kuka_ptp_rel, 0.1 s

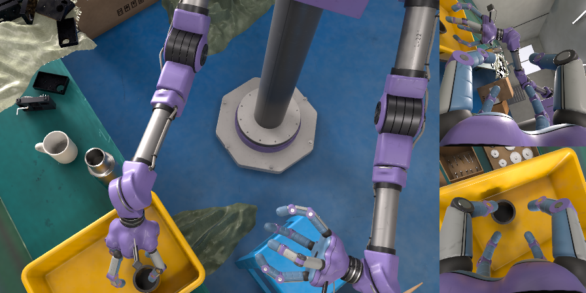R joints 49 -4 47 23 -73 124, 886 -181 129, 55 12 -83, -14 -96 -23, 92, tips 0 -55 179, 56 0 179, 0 56 179, -55 0 179. L joints 49 11 33 148 -128 155, 714 129 303, -4 -99 12, 43 9 90, 100, tips 0 59 179, 60 0 179, 0 -60 179, -59 0 179. Camera 879 55 1289, -32 -11 -94, -34 94 0

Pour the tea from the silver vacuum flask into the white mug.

R: PTP_REL {A1 -0.08, A2 0.22, A3 0.40, A4 0.45, A5 -0.10, A6 -0.77}
R: GRIP(97.5)
R: SET_thumb({thumb_x 0.0, thumb_y -5.5, thumb_z 0.0})
R: SET_index({index_x 5.6, index_y 0.0, index_z 0.0})
R: SET_middle({middle_x 0.0, middle_y 5.6, middle_z 0.0})
R: SET_ring({ring_x -5.6, ring_y 0.0, ring_z 0.0})
L: GRIP(99.9)
